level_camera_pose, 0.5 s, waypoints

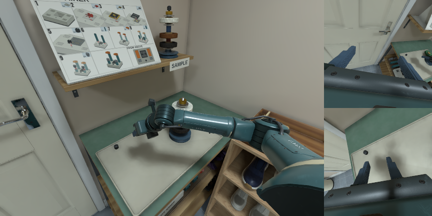R -94 420 466, -50 74 45, 81 21 55, 43. L -530 124 9, -24 48 85, 95 -5 30, 110. Base. Head -27 32. Camera 552, 0 53 85, 100 0 0
R476605367450574545581521555043 L368531252476548585595495530110 B500500500 E500500

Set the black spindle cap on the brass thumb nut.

R448619373424555534541500591043
